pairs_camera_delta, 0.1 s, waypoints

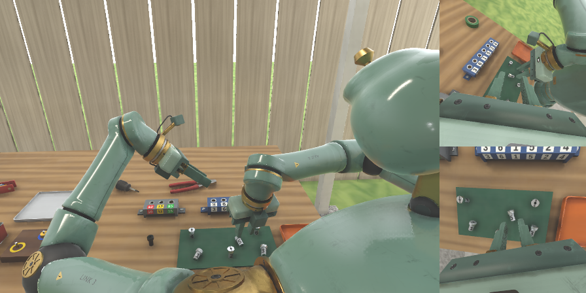R 63 214 699, -14 76 63, 94 -11 33, 24. L -41 80 678, 75 54 38, 31 21 -93, 34. Camera 1370, 0 -91 -41

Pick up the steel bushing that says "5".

R: position x=-2 y=+12 z=+5 rotation rx=+0.0 ry=+0.1 rz=+0.1 | L: position x=+4 y=-7 z=+4 rotation rx=+0.1 ry=+0.0 rz=+0.1
